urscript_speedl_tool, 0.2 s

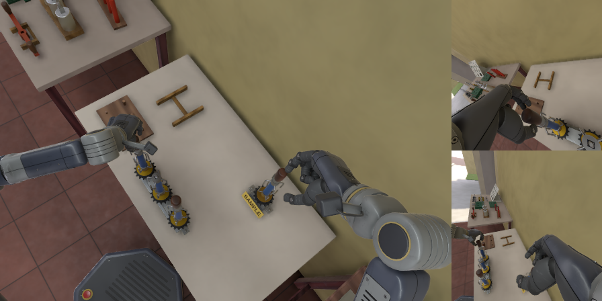R 176 555 174, -43 90 5, 12 0 99, 24, tips 15 20 124, 15 74 125, 7 43 74, -10 40 66, -22 39 60. L -176 887 392, 1 100 0, -11 0 -99, 38, tips 15 -20 124, 23 -73 126, 7 -73 126, -10 -40 66, -21 -39 60. Base. Camera 1946, 9 92 38, 99 -10 0

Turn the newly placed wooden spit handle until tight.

speedl(in_tool([-0.003, -0.001, -0.001, 0.00, 0.00, 0.00]), a=5) # right
rq_move(192) # right
set_thumb([0.000, 0.000, 0.000]) # right
set_index([0.000, 0.000, 0.000]) # right
set_middle([0.000, 0.000, 0.000]) # right
set_ring([0.000, 0.000, 0.000]) # right
set_little([0.000, 0.000, 0.000]) # right
speedl(in_tool([0.001, 0.004, 0.001, 0.01, 0.00, -0.81]), a=5) # left
rq_move(154) # left
set_thumb([0.000, 0.000, 0.000]) # left
set_index([0.000, 0.000, 0.000]) # left
set_middle([0.000, 0.000, 0.000]) # left
set_ring([0.000, 0.000, 0.000]) # left
set_little([0.000, 0.000, 0.000]) # left
set_base([0.000, 0.000, 0.00])
